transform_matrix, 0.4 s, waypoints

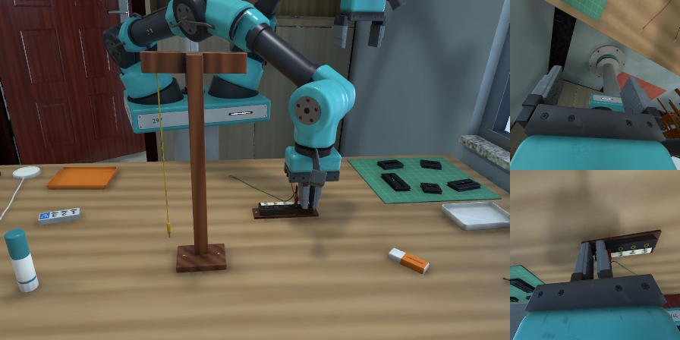R 795 27 41, 0 0 -100, -26 -97 0, 9. L 542 283 305, 0 0 -100, 0 -100 0, 94. Camera 1362 -332 408, -83 36 -42, 38 92 3
right matrix: 0.966 -0.257 -0.001 0.795 -0.257 -0.966 0.003 0.027 -0.002 -0.002 -1.000 0.041; gripper: 0.009
left matrix: 1.000 0.000 0.000 0.542 0.000 -1.000 0.000 0.283 0.000 0.000 -1.000 0.305; gripper: 0.094

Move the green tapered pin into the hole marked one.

right matrix: 0.966 -0.257 -0.002 0.794 -0.257 -0.966 0.003 0.027 -0.003 -0.003 -1.000 0.073; gripper: 0.010
